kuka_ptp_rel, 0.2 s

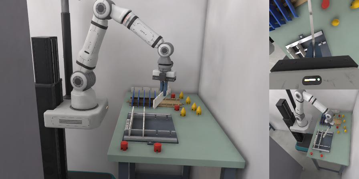R joints 14 15 111 0 54 -86, 507 -108 125, 0 1 -100, 95 -31 0, 5. Torso joints 437. Camera 423 -1237 458, -6 96 -27, 100 6 2

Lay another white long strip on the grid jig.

PTP_REL {A1 6.84, A2 1.00, A3 0.49, A4 0.16, A5 -1.25, A6 -17.51}
GRIP(0.5)
